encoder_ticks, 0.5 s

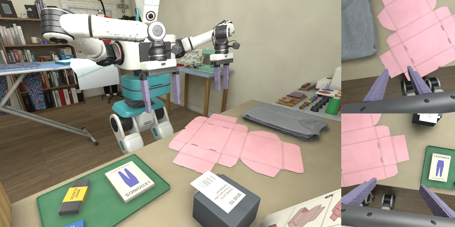R joints 120 46 -108 114 -77 82 -115, 436 -189 964, 14 0 -99, 0 -100 0, 128. L joints 121 46 -109 114 -76 81 -116, 436 191 963, 14 0 -99, 0 -100 0, 56. Torso joints 302. Base. Camera 944 -594 1213, -69 60 -40, 66 76 0
3413,2569,819,3347,1171,2984,740,128,3425,2572,803,3345,1178,2974,728,56,302,0,0,2048

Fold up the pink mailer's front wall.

3336,2553,796,3320,1094,2904,763,88,3385,2572,771,3447,1091,2906,951,56,301,0,0,2048
